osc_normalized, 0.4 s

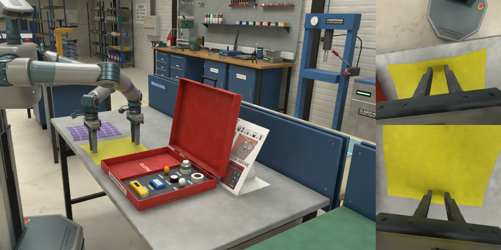R 618 16 844, 0 0 -100, -40 92 0, 37. L 399 -78 844, 0 0 -100, -39 92 0, 34. Base. Camera 605 -1752 1513, 16 94 -31, 99 -17 2

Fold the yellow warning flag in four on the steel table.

[-0.002, 0.000, -0.037, 0.000, 0.000, 0.000, 0.47, -0.002, -0.003, -0.041, 0.000, 0.000, 0.000, 0.47, 0.000, 0.000, 0.000]
